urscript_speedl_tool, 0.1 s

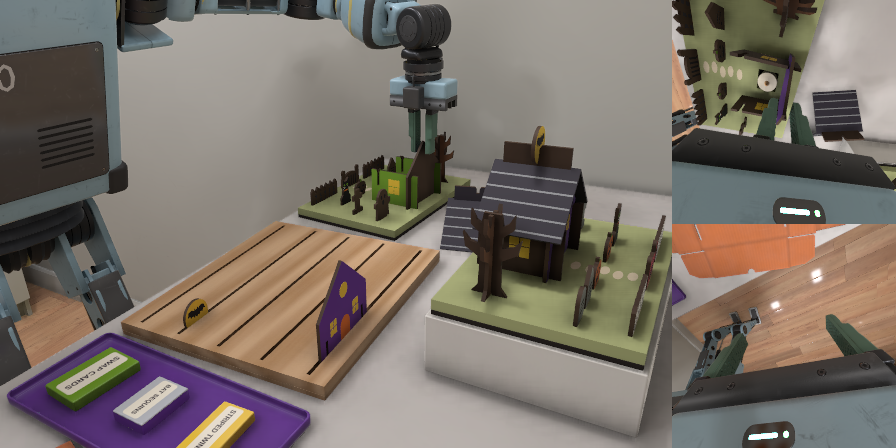R -646 178 352, 0 100 0, -67 0 -74, 110. L 143 310 1061, 0 100 0, 80 0 -59, 18. Base. Camera 1235, -2 40 92, 100 5 0

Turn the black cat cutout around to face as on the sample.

speedl(in_tool([0.000, 0.000, 0.000, 0.00, 0.00, 0.00]), a=5) # right
rq_move(0) # right
speedl(in_tool([-0.046, -0.062, -0.155, 0.00, 0.00, 0.00]), a=5) # left
rq_move(208) # left
set_base([0.000, 0.000, 0.00])
